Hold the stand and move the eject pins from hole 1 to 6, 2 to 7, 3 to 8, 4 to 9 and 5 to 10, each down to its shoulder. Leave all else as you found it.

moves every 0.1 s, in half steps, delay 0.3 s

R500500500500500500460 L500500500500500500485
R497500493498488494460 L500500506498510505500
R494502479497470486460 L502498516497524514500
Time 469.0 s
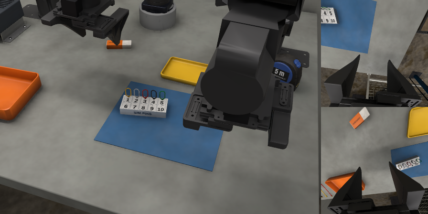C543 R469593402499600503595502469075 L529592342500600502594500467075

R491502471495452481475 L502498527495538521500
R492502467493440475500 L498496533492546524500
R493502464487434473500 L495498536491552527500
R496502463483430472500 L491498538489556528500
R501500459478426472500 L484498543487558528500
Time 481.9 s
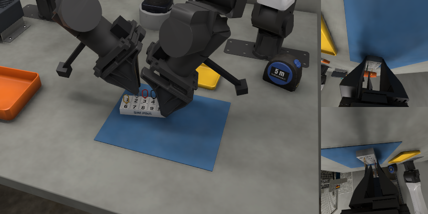C543 R489606376574567495506500600014 L500613373440579507485498401039

hold
hold
hold
R500498500500500500497
hold
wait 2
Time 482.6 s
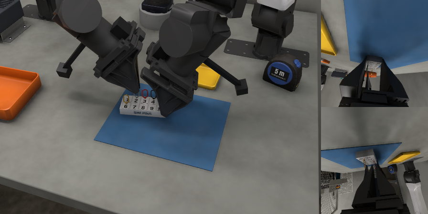C543 R489607376574567495506500600007 L500613373440579507485498401039

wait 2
R501488497497500499500
R501478497
R501470497
R501468497
R500476494
R495488487500500500500
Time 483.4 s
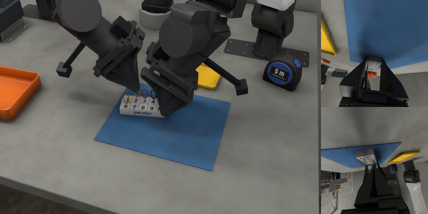C543 R489605376574567495506500600001 L500613373440579507485498401039

R497494482
R498498477
R497506480
R498510484
R498512490
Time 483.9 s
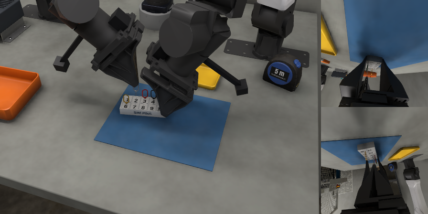C543 R488602374574567495506501600001 L500613373440579507485498401039

R500512496
R499510498
R500510500
R499512503502500499500
R495512504504500500500
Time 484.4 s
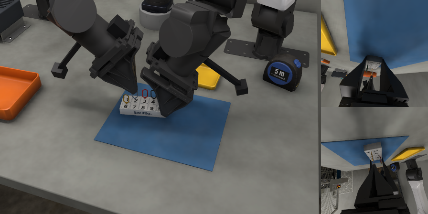C543 R488604371574567495506501600001 L500613373440579507485498401039

R499508503
hold
R499508503
hold
hold
R500506504502500499500
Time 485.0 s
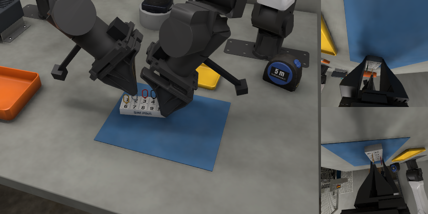C543 R488604371574567495506501600001 L500613373440579507485498401039

R500502504
R501500508
R504500511
R502500512
R502502510
R496508501503500503500
R492514497504500505500
R495514498
hold
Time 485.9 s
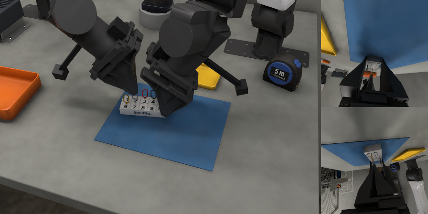C543 R488605372574567495507501600001 L500613373440579507485498401039

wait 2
R497502499500502500500
R499500496499502496500
R497510499
R498518501500500500500
R496520501501500502500
